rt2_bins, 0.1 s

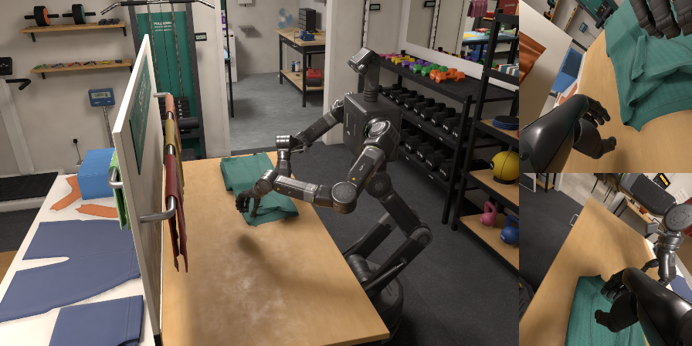R 384 43 901, 0 0 -100, 24 97 0, 30, tips 15 24 124, 21 69 126, 4 70 125, -12 70 121, -28 72 109. L 573 180 882, 22 8 -97, -46 89 -4, 30, tips 15 -24 124, 21 -69 125, 4 -70 125, -12 -70 121, -28 -72 109. Base. Camera 679 1729 1837, -9 -89 -44, -99 12 -3

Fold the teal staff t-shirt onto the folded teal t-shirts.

0 125 137 122 127 129 135 175 128 128 128 128 128 128 128 128 128 128 128 128 128 128 128 128 125 124 129 124 122 176 128 128 128 128 128 128 128 128 128 128 128 128 128 128 128 128 128 128
